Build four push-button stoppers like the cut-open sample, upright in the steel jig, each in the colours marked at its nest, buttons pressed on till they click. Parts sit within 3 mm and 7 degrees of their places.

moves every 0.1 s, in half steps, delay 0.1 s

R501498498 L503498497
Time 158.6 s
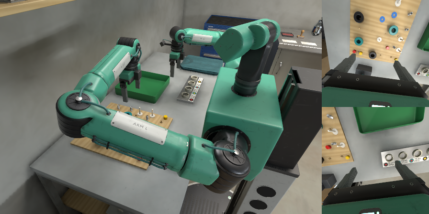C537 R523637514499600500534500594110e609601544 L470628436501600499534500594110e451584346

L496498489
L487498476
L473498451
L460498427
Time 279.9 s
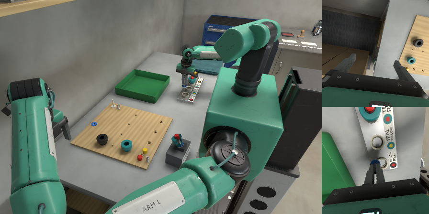C537 R544669540500600499592500460006e637618534 L420628351500600500535500594110e463598273

R544498550
R524496528
hold
hold
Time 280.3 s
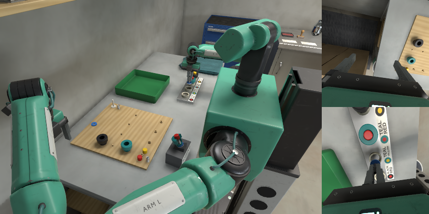C537 R550669547500600500592500460006e642620531 L420628351500600500535500594110e463599273

hold
R501498498
hold
R500498497
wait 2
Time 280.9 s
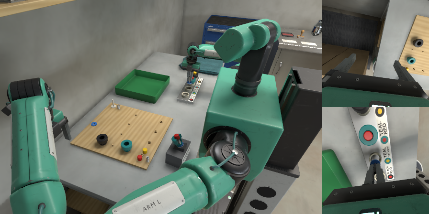C537 R550669547500600500592500460006e642620531 L420628351500600500535500594110e463599273

hold
R503516497
R503534497
R503542497
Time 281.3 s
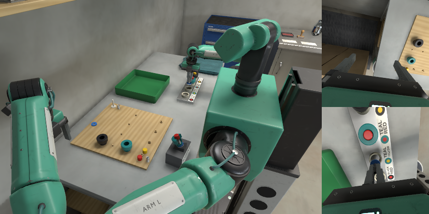C537 R550674547500600500592500460006e642619531 L420628351500600500535500594110e463599273

R501542498
R501536498
R501528498
R501518498
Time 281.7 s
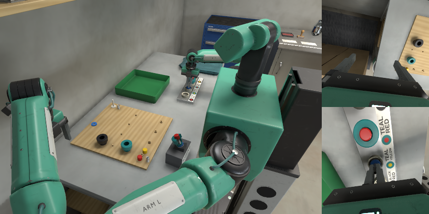C537 R550681547500600500592500460006e642618531 L420628351500600500535500594110e463599273

R501510498
R501504498
hold
hold
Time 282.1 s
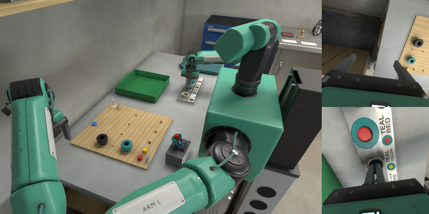C537 R550683547500600500592500460006e642618531 L420628351500600500535500594110e463599273

hold
R501498498500500500540
R501498498500500500540
R501498498500500500540
R501498498500500500527
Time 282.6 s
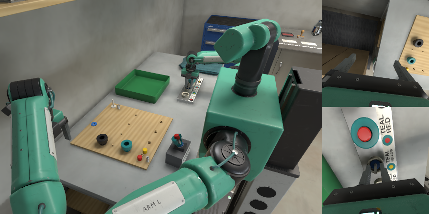C537 R550683547500600500592500460047e642618531 L420628351500600500535500594110e463599273

hold
hold
R501494498e500508500
R501478498
